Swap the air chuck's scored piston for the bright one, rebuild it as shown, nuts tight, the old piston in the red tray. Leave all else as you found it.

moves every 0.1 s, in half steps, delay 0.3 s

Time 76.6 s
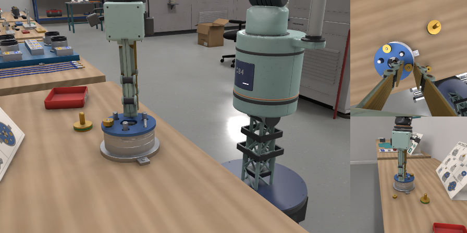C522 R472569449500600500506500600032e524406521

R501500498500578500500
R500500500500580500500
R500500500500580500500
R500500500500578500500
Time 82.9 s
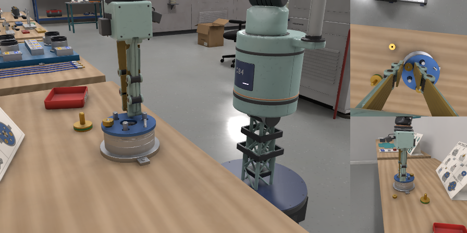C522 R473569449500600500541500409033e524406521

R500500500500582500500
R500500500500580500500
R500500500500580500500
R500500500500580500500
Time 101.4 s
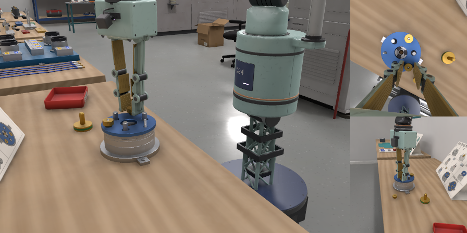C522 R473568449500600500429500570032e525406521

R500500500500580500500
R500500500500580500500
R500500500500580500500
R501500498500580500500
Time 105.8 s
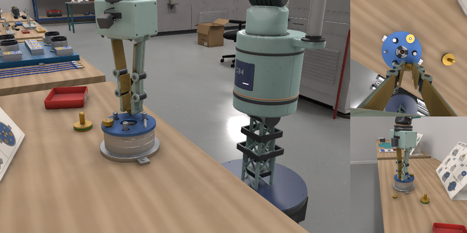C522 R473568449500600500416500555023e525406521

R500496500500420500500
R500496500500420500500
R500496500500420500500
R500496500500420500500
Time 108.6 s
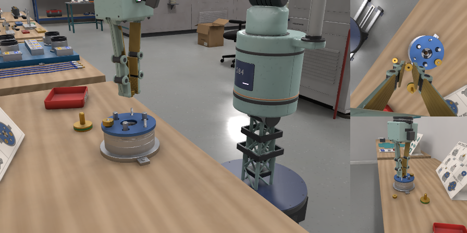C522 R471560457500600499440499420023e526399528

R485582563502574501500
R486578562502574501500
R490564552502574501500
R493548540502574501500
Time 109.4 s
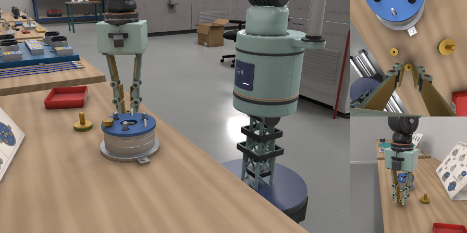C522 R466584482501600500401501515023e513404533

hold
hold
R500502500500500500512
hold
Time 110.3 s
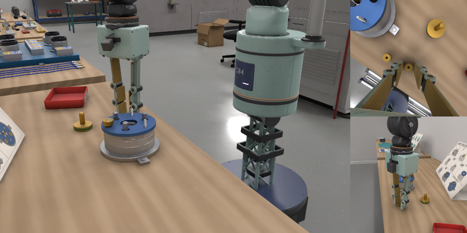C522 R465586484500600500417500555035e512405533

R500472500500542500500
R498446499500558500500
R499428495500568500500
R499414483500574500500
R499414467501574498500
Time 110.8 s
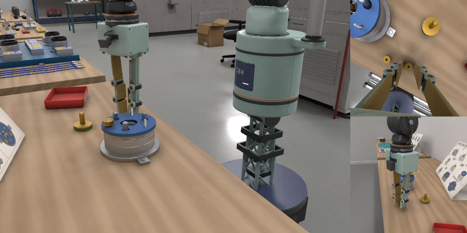C522 R465583484500600500426500568035e513403534

R495432441501574498500
R495454422501572498500
R495478411501570498500
R494496405501570498500
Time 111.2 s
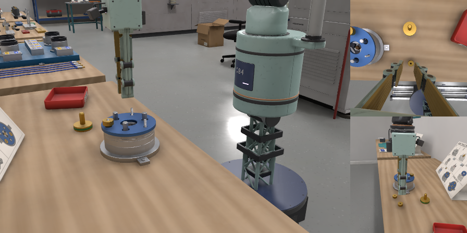C522 R465566480499600499473501596035e519394539

R493504403500570500500
R493504403499572502500
R495502406496570502500
R493506407496570502500
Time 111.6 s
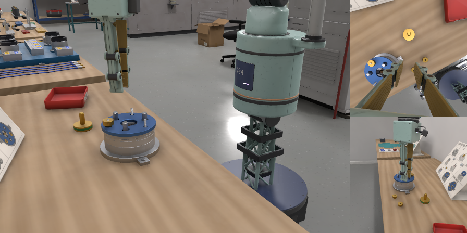C522 R463559462500600501527499596035e521399531

R495506418497572501500
R496504432497574501500
R496514456496574502500
R499528478496574502500
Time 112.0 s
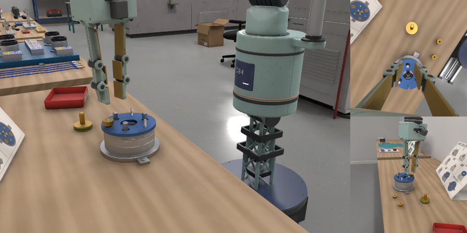C522 R462559442500600502574499568035e521410520

R501538491496564502500
R499538497496550502500
R501532498497532501500
R502522501
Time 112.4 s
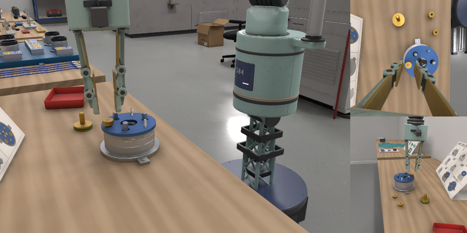C522 R461562431500600502599499517035e520418513

R500510500
R500502500499500502481
hold
hold
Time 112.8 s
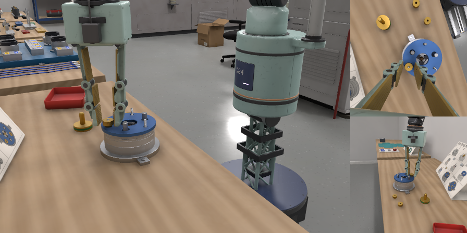C522 R461569431500600501600500490035e519421512

hold
hold
hold
R500500500500500500491
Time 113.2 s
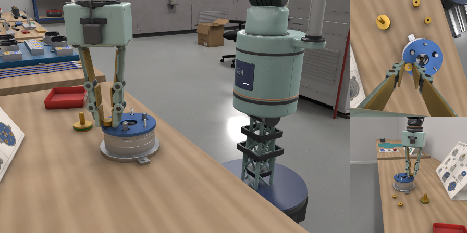C522 R461569431500600500600500490025e519421512

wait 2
R500500500500466500500
R500500500500430500500
R500500500500420500500
R500500500500420500500
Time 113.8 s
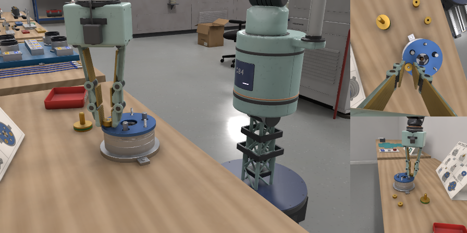C522 R461569431500600500600500494023e519421512

R500500500500420500500
R500500500500420500500
R500500500500420500500
R498500499500420500500
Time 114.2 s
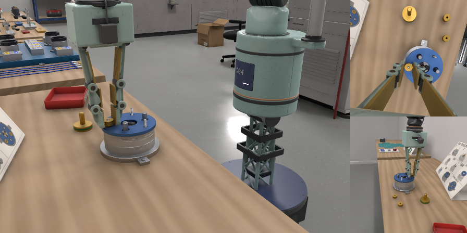C522 R461569431500600500585500553023e519421512

R498500499500420500500
R498500499500422500500
R498500499500420500500
R498500499500420500500
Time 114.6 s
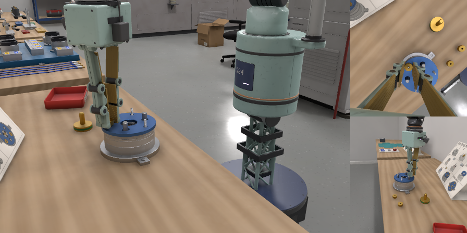C522 R461569431500600500539500592023e519421512

R498500499500420500500
R498500499500420500500
R498500499499420502500
R500500500499420502500
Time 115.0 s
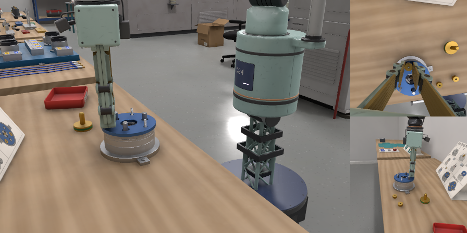C522 R461569431501600500478500598023e519421512

R498500499499420502500
R498500499500420500500
R498500499502420501500
R498500499500420500500
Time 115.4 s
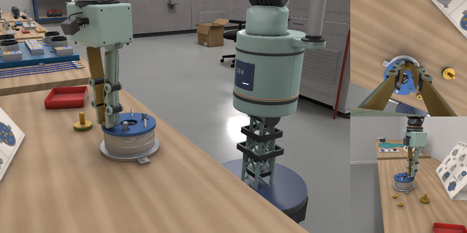C522 R461569431500600499425500567023e519421512

R501500498500420500500
R500500500499420502500
R500500500499420502500
R500500500500420500500
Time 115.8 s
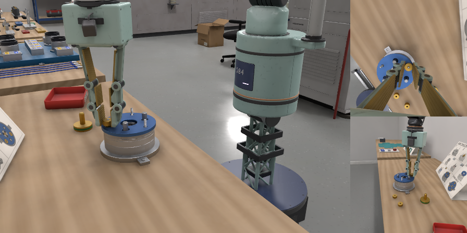C522 R461569431500600500402500519023e519421512

R500500500500420500500
R500500500500420500500
R500500500500420500500
R501500498500420500500
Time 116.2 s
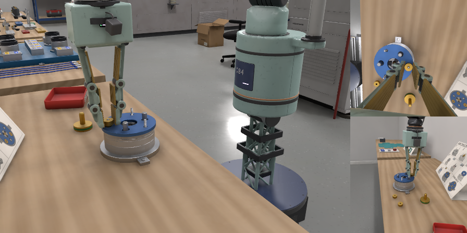C522 R461569431500600500409500458023e519421512

R501500498500420500500
R500500500500420500500
R500500500500420500500
R500500500500422500500
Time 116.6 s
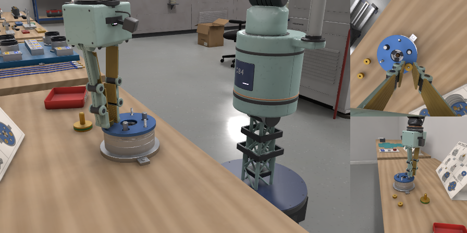C522 R461569431500600500458500409023e519421512

R500500500500422500500
R500500500500430500510
R500500500500460500509
hold
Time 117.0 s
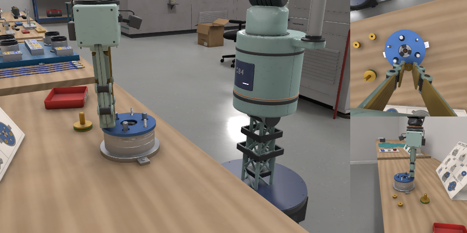C522 R461569431500600500518500402023e519421512

hold
R500500500500512500500
R500500500500542500500
R500500500500570500500
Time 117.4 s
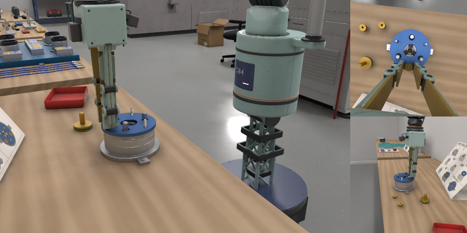C522 R461569431500600500542500409032e519421512

R500500500500580500500
R500500500500580500500
R500500500500580500500
R500500500500580500500
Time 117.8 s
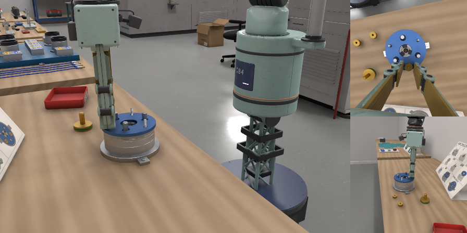C522 R461569431500600500506500400032e519421512

R500500500500580500500
R500500500500580500500
R500500500500580500500
R500500500500580500500
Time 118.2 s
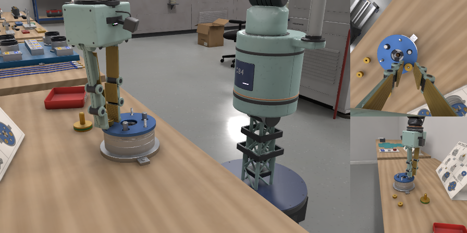C522 R461569431500600500447500415032e519421512

R500500500500580500500
R500500500500578500500
R500500500500578500500
R500500500500580500500
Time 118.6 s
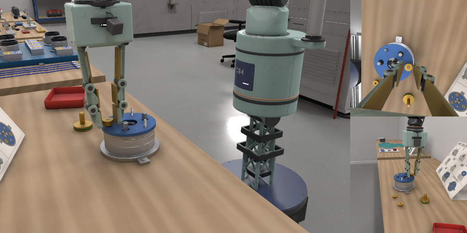C522 R461569431500600500407500463032e519421512

R501500498500580500500
R501500498500578500500
R500500500500580500500
R500500500500580500500
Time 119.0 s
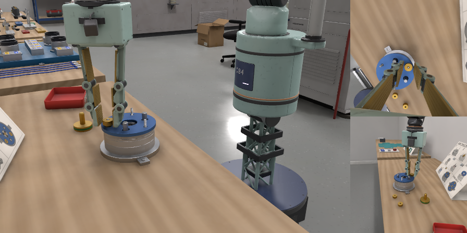C522 R461569431500600500403500523032e519421512

R500500500500580500500
R500500500500580500500
R500500500500580500500
R500500500500580500500
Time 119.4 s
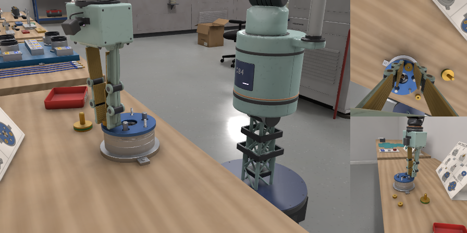C522 R461569431500600500434500575032e519421512

R500500500500580500500
R500500500500580500500
R500500500500578500500
R500500500500578500500
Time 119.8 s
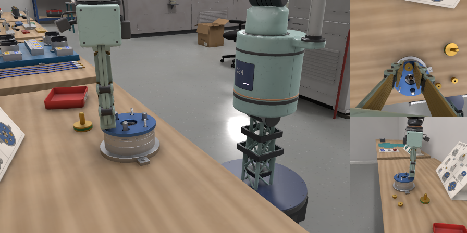C522 R461569431500600500482500598032e519421512

R500500500498580499500
R500500500498580499500
R500500500500580500500
R500500500500580500500
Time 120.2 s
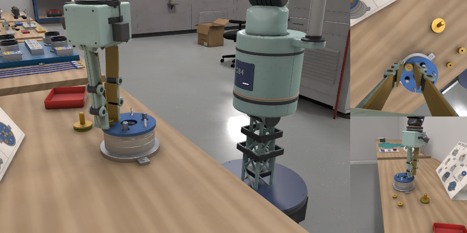C522 R461569431500600500542500591032e519421512

R500500500500578500500
R500498500500578500500
R500500500500580500500
R500500500500564500500
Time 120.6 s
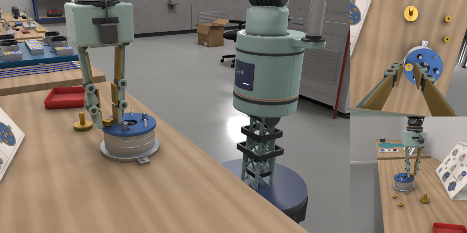C522 R461569431500600500591500542032e519421512

R500500500500532500500
hold
hold
R500500500500500500484
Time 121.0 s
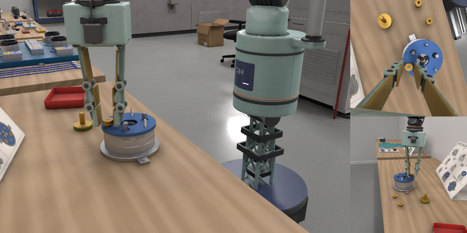C522 R461569431500600500600500491032e519421512

hold
hold
hold
hold
hold
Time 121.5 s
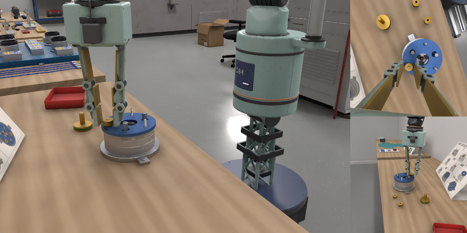C522 R461569431500600500599500490032e519421512

R500500500500498500491
hold
R500500500500500500500
hold
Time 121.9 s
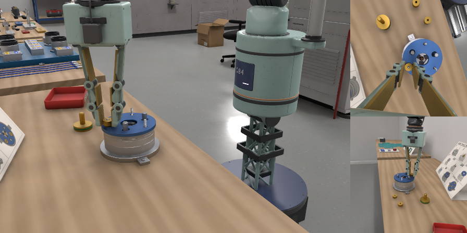C522 R461569431500600500600500490023e519421512

hold
R500500500500466500500
R500500500500432500500
R500500500500420500500
R500500500500420500500
R500500500500420500500
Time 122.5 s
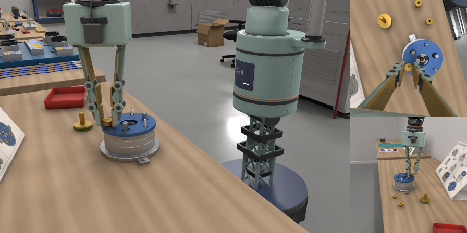C522 R461569431500600500600500494023e519421512

R500500500500420500500
R500500500500420500500
R498500499500420500500
R498500499500420500500
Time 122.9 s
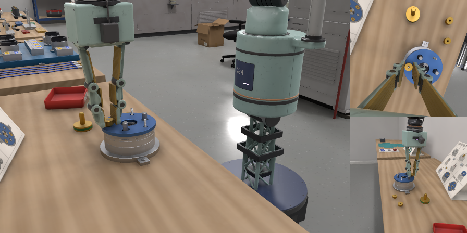C522 R461569431500600500581500559023e519421512

R498500499500422500500
R498500499500422500500
R498500499500420500500
R498500499500418500500
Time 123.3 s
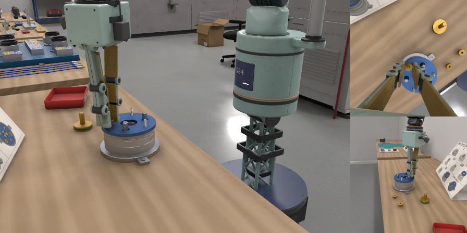C522 R461569431500600500538500592023e519421512

R498500499499420502500
R498500499499420502500
R498500499500420500500
R498500499500420500500
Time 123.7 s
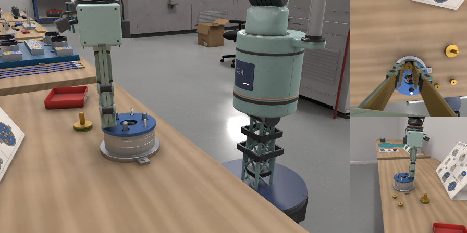C522 R461569431501600500470500595023e519421512

R498500499500420500500
R498500499499420502500
R499500497499420502500
R499500497500422500500
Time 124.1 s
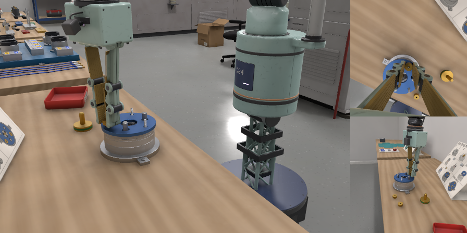C522 R461569431501600500420500561023e519421512

R499500497500422500500
R498500499499420502500
R500500500497420501500
R501500498498420499500
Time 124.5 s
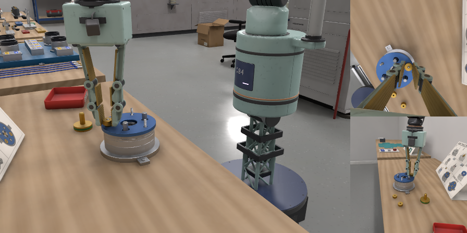C522 R461569431500600500401500511023e519421512

R501500498500420500500
R501500498502420501500
R501500498500420500500
R501500498500420500500
